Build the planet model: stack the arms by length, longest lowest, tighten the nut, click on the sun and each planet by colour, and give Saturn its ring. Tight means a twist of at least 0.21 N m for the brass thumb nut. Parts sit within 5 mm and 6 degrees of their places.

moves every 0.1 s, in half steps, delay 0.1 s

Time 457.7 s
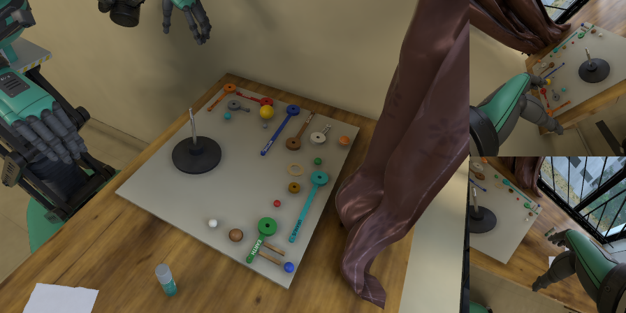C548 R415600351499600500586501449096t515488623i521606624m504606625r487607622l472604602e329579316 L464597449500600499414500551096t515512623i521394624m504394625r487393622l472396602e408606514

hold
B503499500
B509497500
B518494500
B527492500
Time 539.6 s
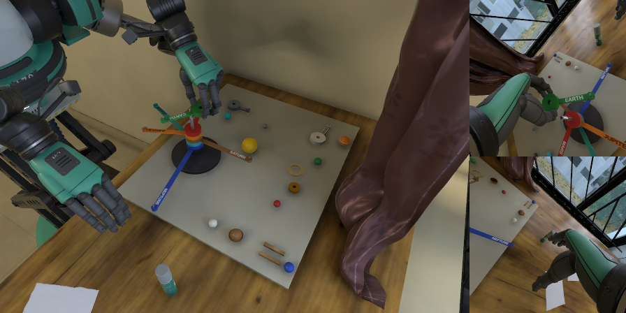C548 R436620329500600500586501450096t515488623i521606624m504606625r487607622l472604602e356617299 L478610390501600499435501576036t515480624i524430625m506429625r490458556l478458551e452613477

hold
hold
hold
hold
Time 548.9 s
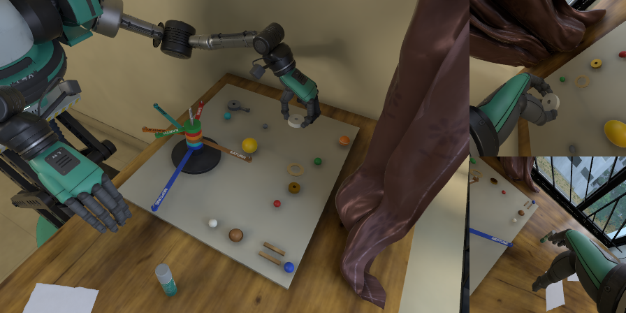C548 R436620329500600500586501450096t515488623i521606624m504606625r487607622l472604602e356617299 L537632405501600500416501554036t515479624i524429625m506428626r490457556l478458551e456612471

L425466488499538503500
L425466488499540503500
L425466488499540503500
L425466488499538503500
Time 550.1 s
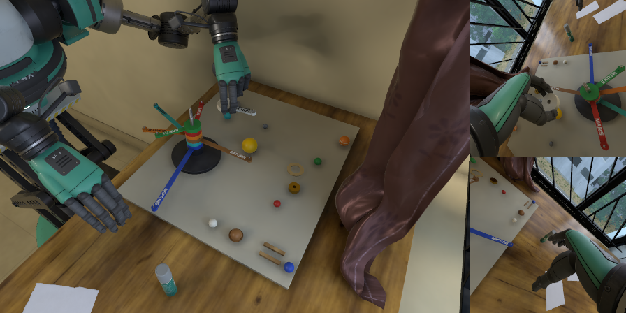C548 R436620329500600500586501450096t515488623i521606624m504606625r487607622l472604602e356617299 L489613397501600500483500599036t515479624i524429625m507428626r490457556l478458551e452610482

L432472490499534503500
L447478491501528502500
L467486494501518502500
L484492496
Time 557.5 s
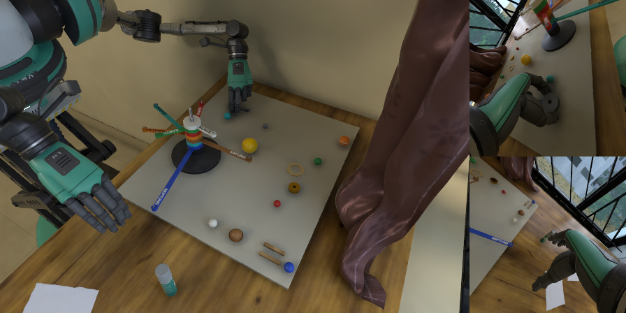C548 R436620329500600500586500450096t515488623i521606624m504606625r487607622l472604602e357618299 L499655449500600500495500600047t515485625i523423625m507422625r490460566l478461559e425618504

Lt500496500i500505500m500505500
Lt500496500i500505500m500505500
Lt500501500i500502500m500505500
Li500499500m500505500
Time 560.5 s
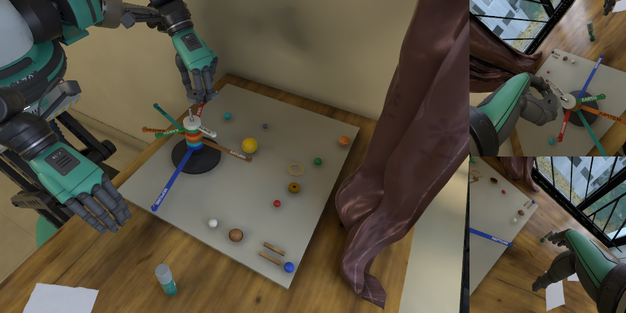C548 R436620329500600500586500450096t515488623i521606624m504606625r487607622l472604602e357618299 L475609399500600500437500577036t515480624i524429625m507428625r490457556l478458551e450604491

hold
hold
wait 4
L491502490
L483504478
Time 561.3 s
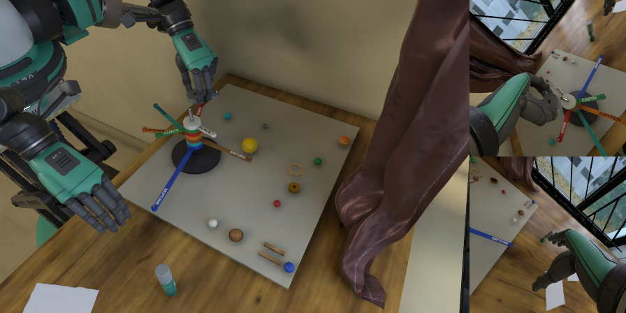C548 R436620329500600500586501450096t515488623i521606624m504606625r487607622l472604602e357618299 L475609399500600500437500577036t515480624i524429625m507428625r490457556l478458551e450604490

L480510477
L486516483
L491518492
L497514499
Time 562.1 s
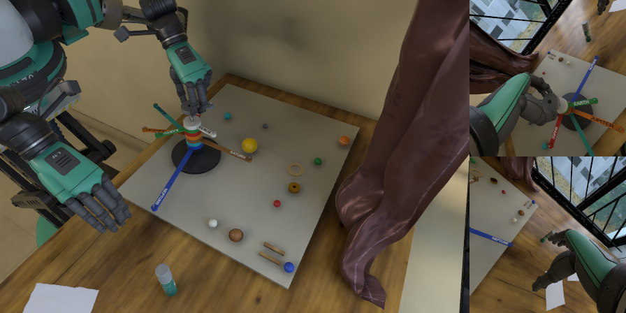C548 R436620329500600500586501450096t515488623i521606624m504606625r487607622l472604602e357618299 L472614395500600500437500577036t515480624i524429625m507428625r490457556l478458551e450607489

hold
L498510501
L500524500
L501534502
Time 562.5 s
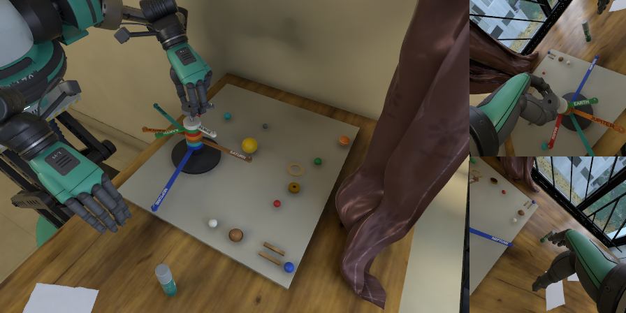C548 R436620329500600500586501450096t515488623i521606624m504606625r487607622l472604602e357618299 L472615395500600500437500577036t515480624i524429625m507428625r490457556l478458551e450607489

L501534502
L501526502
L501518502
hold
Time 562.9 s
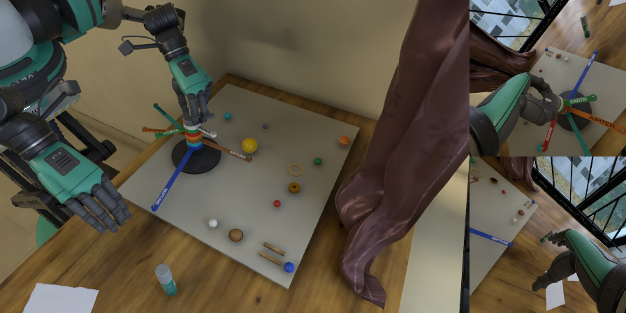C548 R436620329500600500586501450096t515488623i521606624m504606625r487607622l472604602e356618299 L472622395500600500437500577036t516480624i524428625m507428625r490457556l478458551e447608492

L500504500
L500502500
hold
Lt500483497i499509498m500507498
Lt500494499i500503499m500502499
L501500502t500501500i500499500m500499500
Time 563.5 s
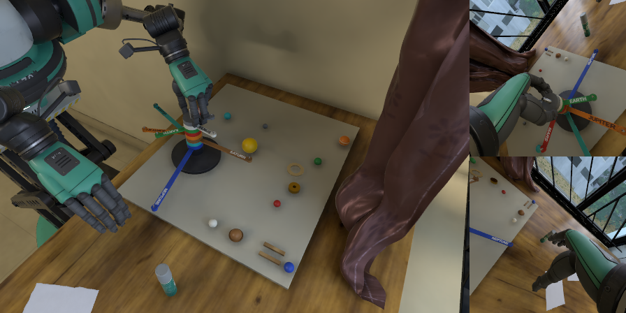C548 R436620329500600500586500450096t515488623i521606624m504606625r487607622l472604602e356618299 L472623395500600500437500577037t516480624i524428625m507428625r490457556l478458551e447608492

Lt500501500i500499500m500499500
L500498500t500502500i500498500m500498500
L500484500t500502500i500498500m500498500
L504468499t500499500i500501500m500501500
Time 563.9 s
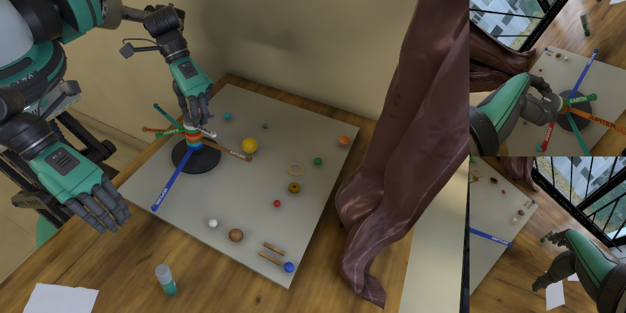C548 R436620329500600500586501450096t515488623i521606624m504606625r487607622l472604602e357618299 L472623395500600500437500577042t516483624i524426625m507426625r490457556l478458551e447608492

L520450490499502498500t499497500i500501500m499500500r500502510l501503509
L542448479502504499500t500493499i499502500m499503499r500502509l501503508
L569474466502506499500t499498500i499500500m500499500r500501505l500501504
L589510458500508500500i500499500m500499500r500500502l500500502
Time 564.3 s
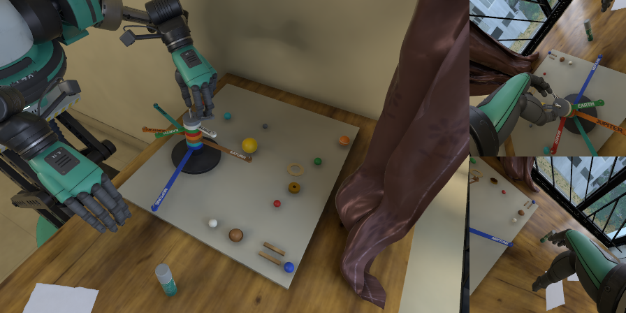C548 R436620329500600500586500450096t515488623i521606624m504606625r487607622l472604602e357617299 L478613392500600500438500579036t516479624i524427625m506427625r490460564l479461558e453607483

L597532455500510500500r500500502
L595538456499510498500t500501500
L593542456499508498500
L593546456499508498500
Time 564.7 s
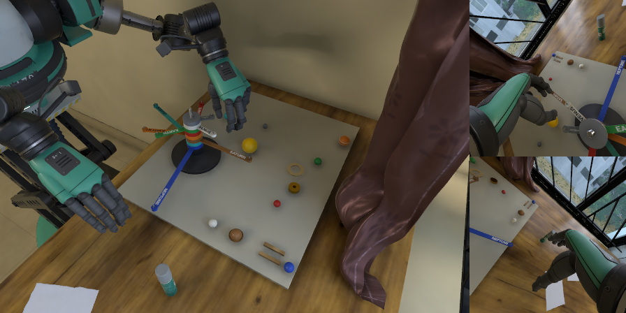C548 R436620329500600500586500450096t515488623i521606624m504606625r487607622l472604602e357618299 L498619382499600501444499583039t515480624i524426625m506426625r490460566l479461559e457609471

L593548456499508498500
L593552456499508498500
L592554459499510496500
L588556460499510496500
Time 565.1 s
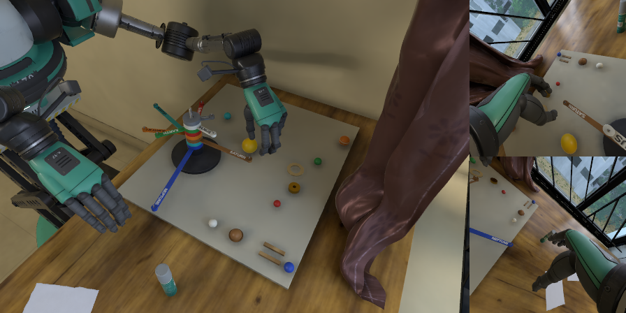C548 R436620329500600500586500450096t515488623i521606624m504606625r487607622l472604602e357618299 L518629373499600501449499586039t515480624i524426625m506426625r490460566l479461559e460609456

L584558461499508496500
L575560466499506498500
L552552478499506498500
L529538487
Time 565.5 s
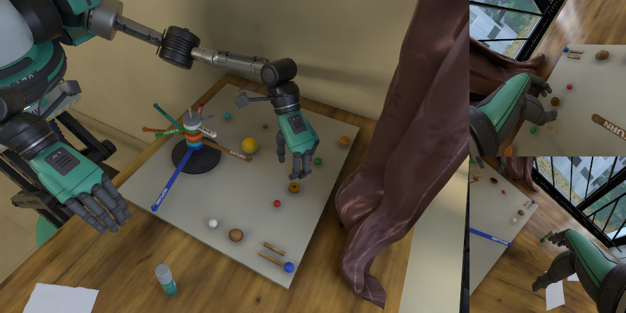C548 R436620329500600500586500450096t515488623i521606624m504606625r487607622l472604602e357618299 L534641365499600501455499589039t515480624i524426625m506426625r490460566l479461559e461603439

L513520496
L504508501
L501502502499500498500
hold
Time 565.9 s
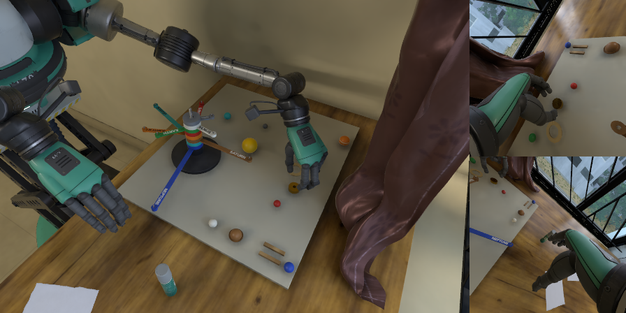C548 R436620329500600500586500450096t515488623i521606624m504606625r487607622l472604602e357618299 L537645364500600500456500590039t515480624i524426625m506426625r490460566l479461559e461602437

hold
hold
hold
L499510496
L498524494
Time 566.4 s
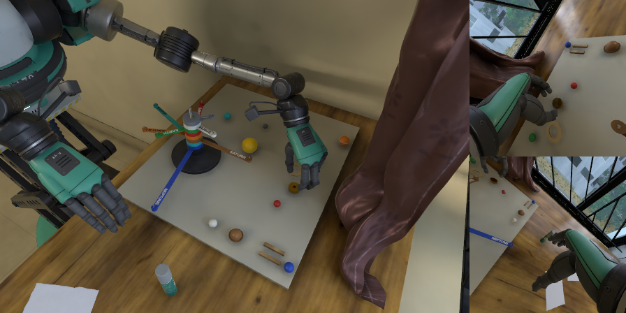C548 R436620329500600500586501450096t515488623i521606624m504606625r487607622l472604602e356618299 L537645364500600500456500590039t515480624i524426625m506426625r490460566l479461559e461602437

L499534496
L500538500
L500530500
L500520500t500497500i500502500m500502500
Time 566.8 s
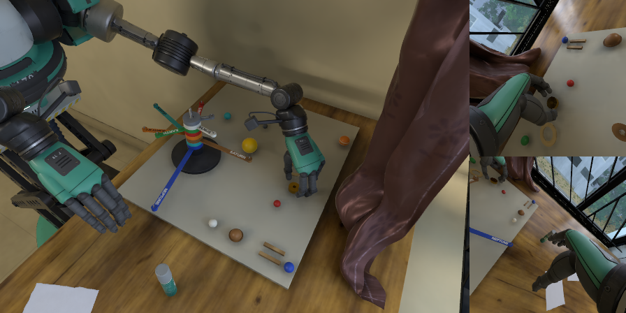C548 R436620329500600500586501450096t515488623i521606624m504606625r487607622l472604602e357618299 L537653363500600500456500590039t515480624i524426625m506426625r490460566l479461559e460604435

L500510500t500495500i500504500m500504500
Lt500495500i500504500m500504500
Lt500496500i500504500m500504500
Lt500496500i500505500m500504500
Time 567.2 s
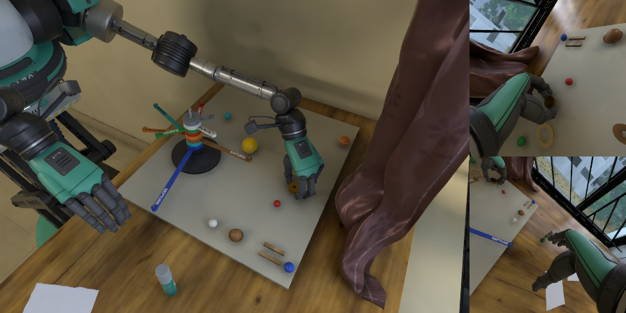C548 R436620329500600500586500450096t515488623i521606624m504606625r487607622l472604602e357618299 L537654363500600500456500590030t515475624i524430625m506430625r490460566l479461559e460604434

Lt500496500m500504500
Lt500496500i500505500m500504500
Lt500501500i500505500m501500500
Li500505500m500499500
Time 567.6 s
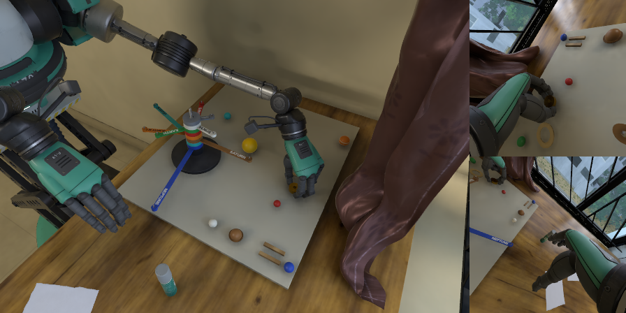C548 R436620329500600500586501450096t515488623i521606624m504606625r487607622l472604602e356618299 L537654363500600500456500590024t515473625i524434626m506433625r490460566l479461559e460604434

Lt500494498i499501499m500502499
Lt501486497i499503499m500506499r500500497l500500498
Lt502481495i499506498m500508498l501500497
L500500500i499508498m499508497r500500497
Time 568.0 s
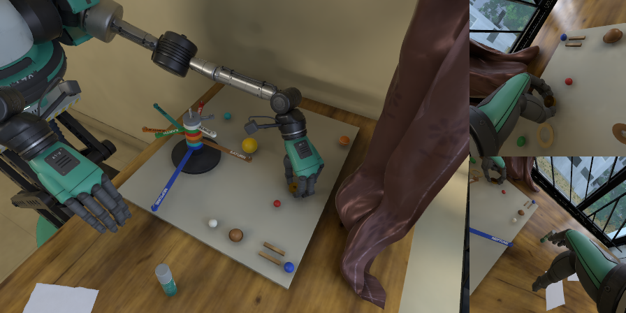C548 R436620329500600500586501450096t515488623i521606624m504606625r487607622l472604602e357618299 L537654363500600500456500590022t515471624i524435625m507434625r490460564l479461558e460604434

L500498500m499509496r500500497l501499497
L500488500
L498470501r500500497l500500498
L485444507m500508497r500499497l500500498
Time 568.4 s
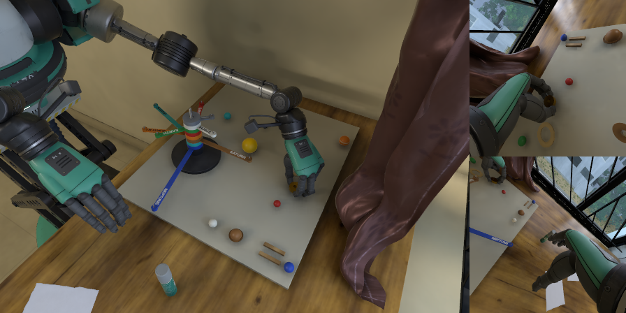C548 R436620329500600500586501450096t515488623i521606624m504606625r487607622l472604602e357618299 L537652363500600500456500590021t516471624i524435625m506434625r490460561l479460555e460604435

L469426514500502500500
L447424525500504500500r500499497l500499498
L428430533e498520582
L418438538501504502500e495516585
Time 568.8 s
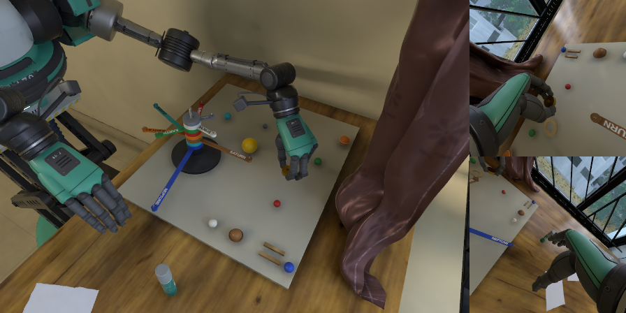C548 R436620329500600500586501450096t515488623i521606624m504606625r487607622l472604602e356618299 L527637368501600500457500590021t516471624i524435625m506434625r490459557l478459552e460608449

L416442539t501483495r500499499l500499499
L414446539499504503500
L412448540
L412450542501504502500
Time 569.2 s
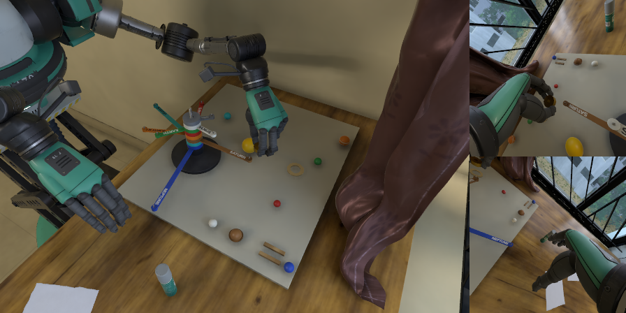C548 R436620329500600500586501450096t515488623i521606624m504606625r487607622l472604602e357618299 L509626376501600499459501591021t515471624i524435625m506434625r490458557l478458551e458610465

L412450542
L410452540501504504500
L412452540501504504500
L416454541501504502500
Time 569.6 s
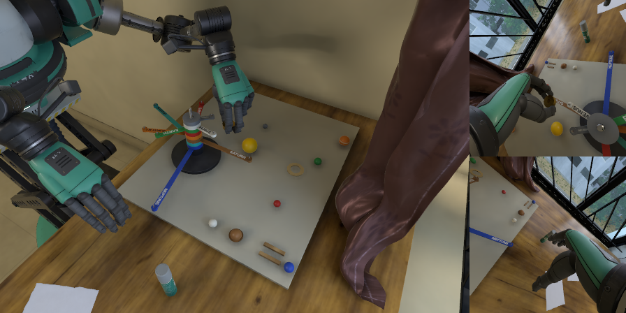C548 R436620329500600500586501450096t515488623i521606624m504606625r487607622l472604602e357618299 L490616385501600500461500592021t515471624i524435625m506434625r490458557l478458551e455609476

L421458537
L438468530501502502500
L460478519
L481490508501502504500
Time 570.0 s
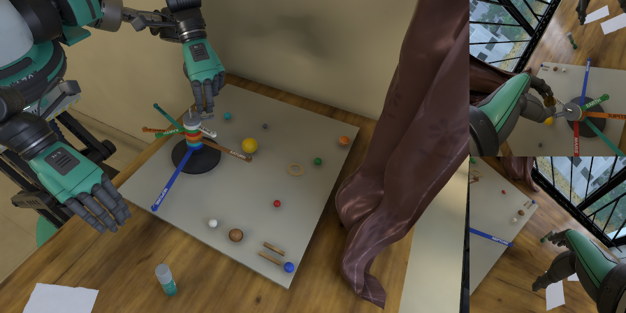C548 R436620329500600500586501450096t515488623i521606624m504606625r487607622l472604602e357618299 L477609391501600500463501593021t515471624i524435625m506434625r490458557l478458551e453606484

L494496502
hold
hold
hold
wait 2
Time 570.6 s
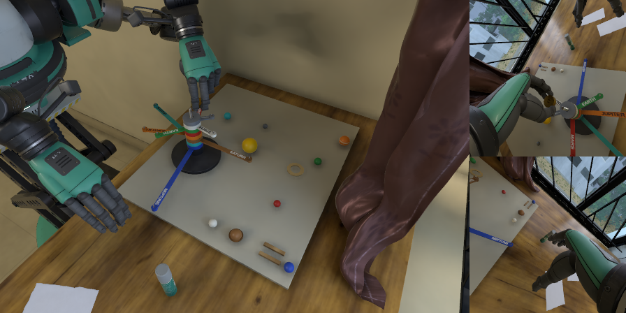C548 R436620329500600500586501450096t515488623i521606624m504606625r487607622l472604602e357618299 L477609392500600500463500593021t515471624i524435625m506434625r490458557l478458551e453606483

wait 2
L488500508t500484495r500499499
L478504515
L474510517
L478516515
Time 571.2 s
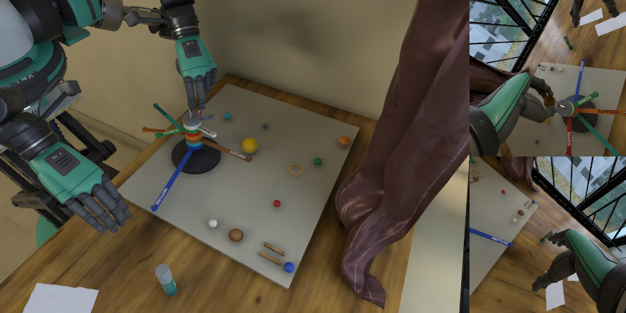C548 R436620329500600500586501450096t515488623i521606624m504606625r487607622l472604602e357618299 L473610394500600500463500593021t515471624i524435625m506434625r490457556l478458551e451606487

L486516509
L495514504
L500512500
L500510500
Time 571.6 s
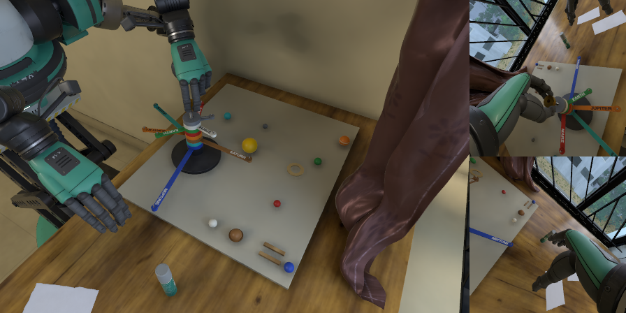C548 R436620329500600500586501450096t515488623i521606624m504606625r487607622l472604602e357618299 L472613395500600500463500593021t515471624i524435625m506434625r490457556l478458551e449607490

L500506500
hold
hold
hold
L500508500
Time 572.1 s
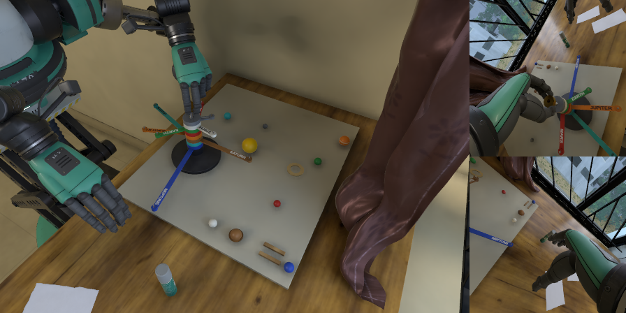C548 R436620329500600500586501450096t515488623i521606624m504606625r487607622l472604602e357618299 L472614395500600500463500593021t515471624i524435625m506434625r490457556l478458551e449607490

L500518500
L498522501
L499518503
L500512500
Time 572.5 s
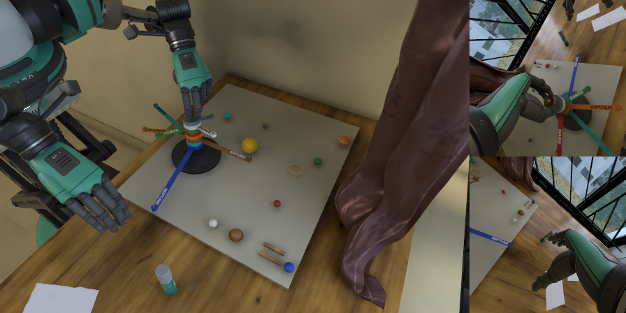C548 R436620329500600500586501450096t515488623i521606624m504606625r487607622l472604602e357618299 L472618395500600500463500593021t515471624i524435625m506434625r490457556l478458551e448607492

L500504500
hold
hold
L502500499500544500500
L502502499500588500500
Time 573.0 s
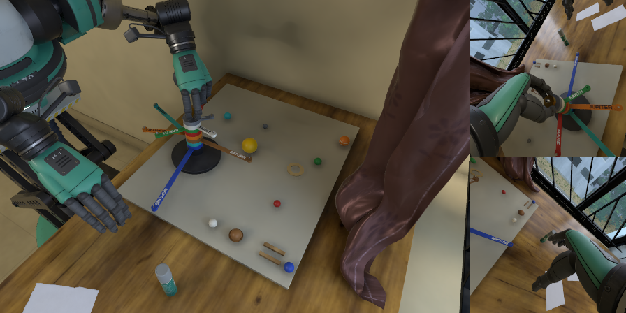C548 R436620329500600500586500450096t515488623i521606624m504606625r487607622l472604602e357618299 L472619395500600500466500594021t515471624i524435625m506434625r490457556l478458551e448608491

L501500497498596501500
L501500497498586501500
L501500497500592500500
L499500498500604500500
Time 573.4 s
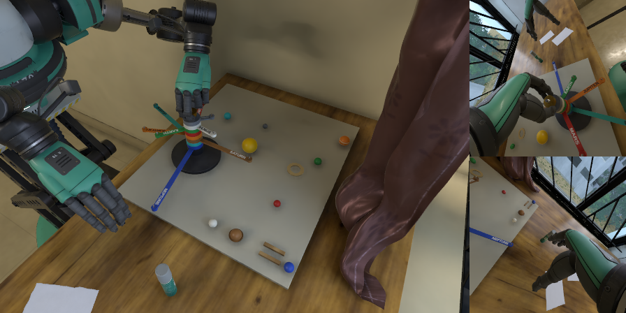C548 R436620329500600500586500450096t515488623i521606624m504606625r487607622l472604602e357618299 L472619395500600500531500595021t515471624i524435625m506434625r490457556l478458551e452609482

L499500498501612502500e543480422
L499500498501614502500e547448435
L499500498500614500500e547426442
L499500498500612500500e541420443
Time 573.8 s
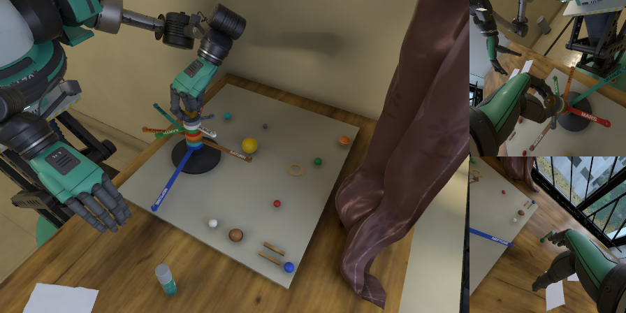C548 R436620329500600500586500450096t515488623i521606624m504606625r487607622l472604602e357617299 L472619395500600500590500543021t515471624i524436625m506435625r490457556l478458551e461601468

L497500497502602499500e534404454
L497500497502592499500e526386463
L497500499500586500500e516386464
L498500501501580502500e507398460
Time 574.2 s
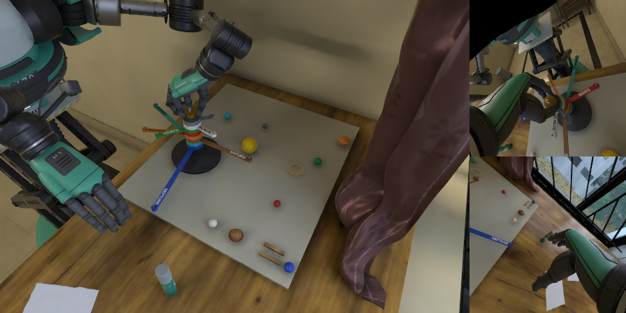C548 R436620329500600500586501450096t515488623i521606624m504606625r487607622l472604602e357617299 L472619395501600500596499474021t516472624i524436625m506435624r490457556l478458551e467579459

L500500500501584502500e499406456
L500500500500596500500e493410450
L498500501502594499500t499491498i499504499m500504499e488426462
L498500501502570499500t500499500i500501500m500501500e490452474
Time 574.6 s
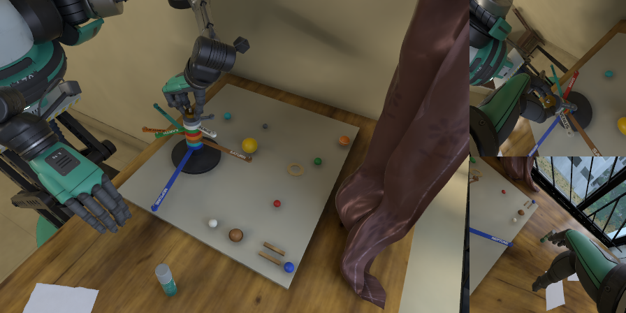C548 R436620329499600500586501450096t515488623i521606624m504606625r487607622l472604602e357618299 L472619394500600499568499427021t516471624i524436625m506435625r490457556l478458551e467565453

L498500501502536499500t500501500i500499500m500499500
L498502501500498500500t500501500i500498500m500498500e494478495
L501502502500458500500t499502500i500498500m500498500e495482506
L501500502499422498500t499502500i500497500m500497500
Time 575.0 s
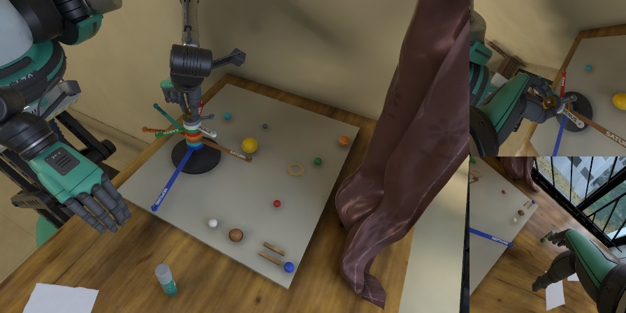C548 R436620329500600500586501450096t515488623i521606624m504606625r487607622l472604602e356617299 L472619394500600500548500412026t516474625i524434625m506433625r490457556l478458551e465557450

L501500502500398500500t499504500i500495500m500496500r500501502l500501502e502506535
L501498502500388500500r500500504l500501503
L500498500500388500500m500498500r500501503l501503504
L498500501500388500500m500499500r500502506l501501505
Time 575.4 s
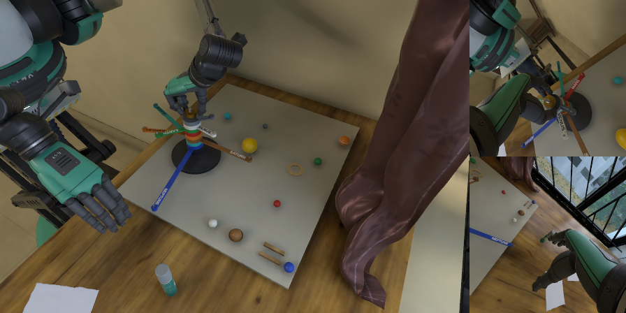C548 R436620329500600500586501450096t515488623i521606624m504606625r487607622l472604602e356617299 L472619395501600500594499467034t516478625i524429625m506429625r490457559l478460553e465559460

L498500501500388500500
L501498502499388498500r500500503l500500503e476506599
L501498502497388499500r500500502
L498498501497388499500r500500502l500500502e457502597
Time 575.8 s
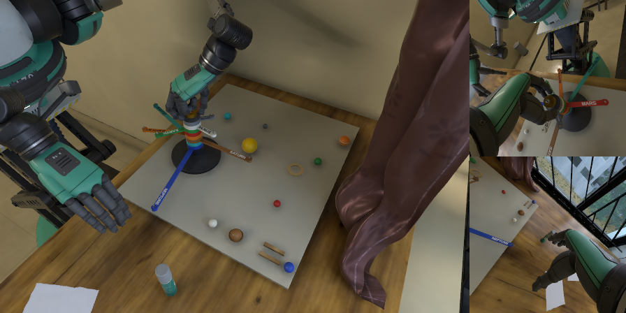C548 R436620329500600500586501450096t515488623i521606624m504606625r487607622l472604602e356617299 L472619395501600501589499545035t515478625i524429625m506429625r490459564l478461558e460561479

L498500501497388499500
L498498501499388498500
L497496499497392499500
L497498499497400499500
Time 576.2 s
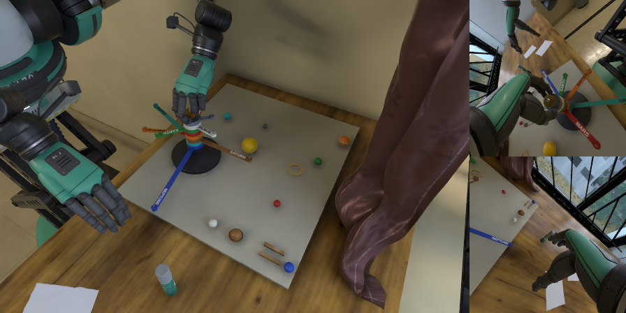C548 R436620329500600500586501450096t515488623i521606624m504606625r487607622l472604602e356617299 L472619395500600501537499593035t515478625i524429625m506429625r490459566l478461560e453562493

L497498499498408501500
L497500499500412500500e489520520
L500500500500410500500e501520504
L502500499500406500500e515508487
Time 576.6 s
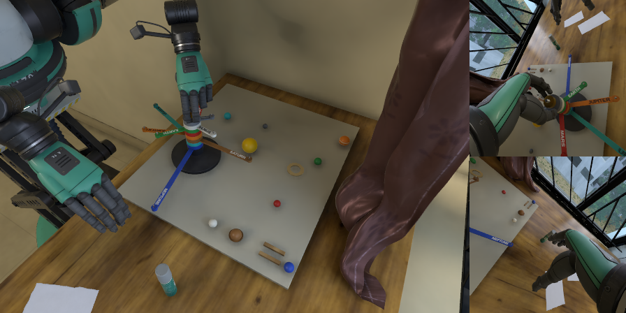C548 R436620329500600500586501450096t515488623i521606624m504606625r487607622l472604602e356618299 L472619395500600500462500593035t515478625i524429625m506429625r490459566l478461560e448567500

L500498500502400499500
L499498498502394499500
L501498497501390497500
L502500499501400497500t500495500i500505500m500504500
